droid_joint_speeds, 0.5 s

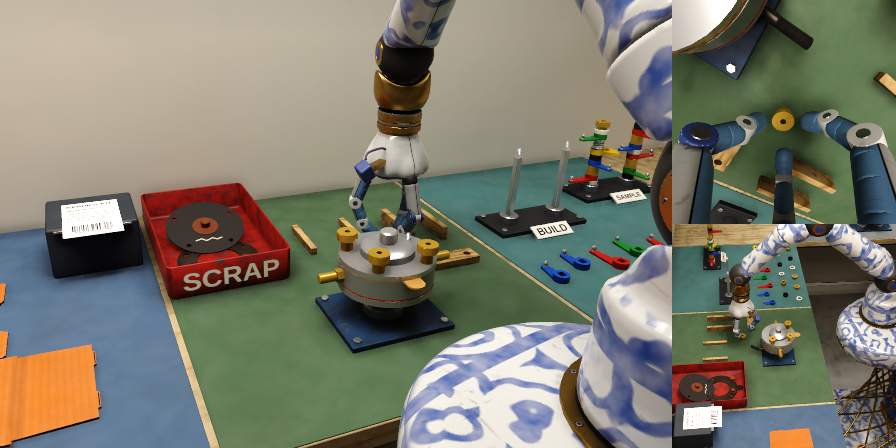R joints 12 45 -6 94 7 42 -15, 545 -141 55, 0 0 -100, 99 -11 0, 37, tips 0 -26 147, 23 13 146, -23 13 147. Torso joints 572. Base. Camera -65 379 429, 75 -52 -42, -56 -83 3

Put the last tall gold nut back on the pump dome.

[0.01, 0.08, 0.01, 0.00, 0.01, -0.08, -0.01, 0.74, 0.000, 0.000, 0.000, 0.000, 0.000, 0.000, 0.000, 0.000, 0.000, 0.000, 0.000, 0.000, 0.000]
